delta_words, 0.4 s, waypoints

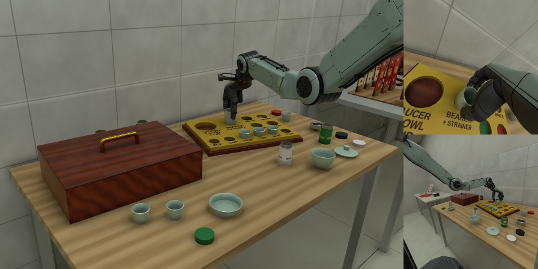R 132 474 1344, -1 100 2, -16 -2 99, 55, tips 19 18 149, 31 92 151, 8 93 150, -14 52 68. Base. Camera 555, 1 40 92, 100 -3 0

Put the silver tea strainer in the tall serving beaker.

R right 28 up 34 away 2 open 21t500490500i500512499m500511500r500496510 B500500500
